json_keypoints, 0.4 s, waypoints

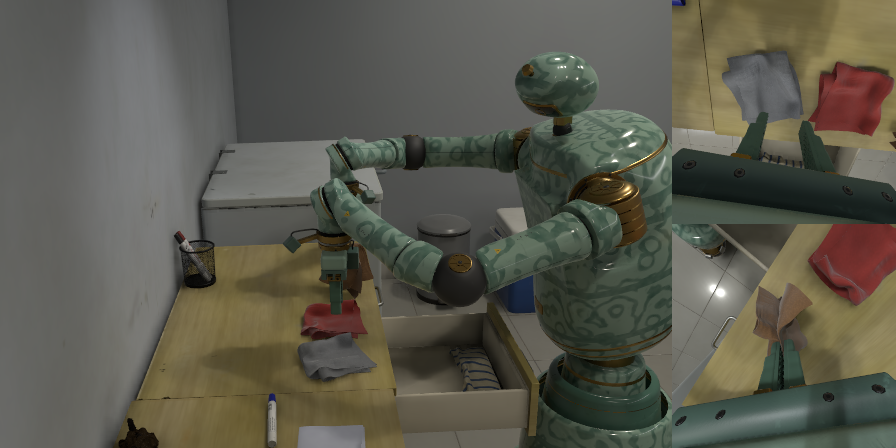R 587 -148 875, 3 3 -100, 62 78 4, 3. L 612 147 863, 0 -1 -100, -9 -100 1, 40. Base. Camera 632 1461 1482, -2 -94 -33, -100 3 -3
{"right": {"points": [583.8, -151.6, 995.1, 580.2, -157.0, 874.8, 594.5, -138.8, 875.8]}, "left": {"points": [612.4, 149.0, 983.5, 609.2, 117.5, 863.9, 614.5, 176.9, 863.0]}, "base": [0.0, 0.0, 0.000]}

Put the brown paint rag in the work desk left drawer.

{"right": {"points": [555.7, -149.5, 1005.1, 553.6, -153.6, 884.7, 571.1, -140.9, 885.9]}, "left": {"points": [613.1, 149.4, 984.2, 610.0, 117.9, 864.7, 615.3, 177.3, 863.8]}, "base": [-0.2, 0.3, 0.000]}
